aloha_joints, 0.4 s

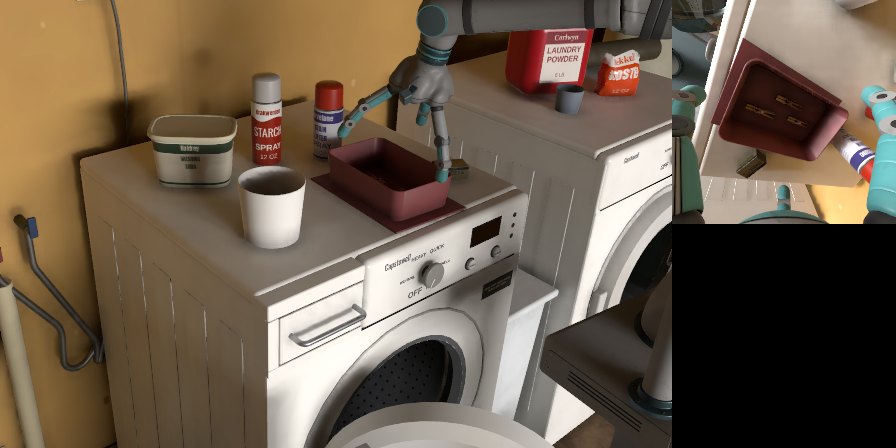R joints -34 2 8 91 -2 65 31, 535 252 1125, 22 10 -97, 97 4 22, 184, tips 0 -118 172, 101 58 172, -101 58 172. Camera -539 1138 1711, 72 -50 -49, -55 -83 4
[-0.592, 0.041, 0.136, 1.581, -0.039, 1.142, 0.548, 1.00, 0.000, -0.118, 0.172, 0.101, 0.058, 0.172, -0.101, 0.058, 0.172]

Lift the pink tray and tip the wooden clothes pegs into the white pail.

[-0.592, 0.040, 0.140, 1.587, -0.041, 1.130, 0.551, 1.00, 0.000, -0.117, 0.172, 0.101, 0.059, 0.172, -0.101, 0.059, 0.172]
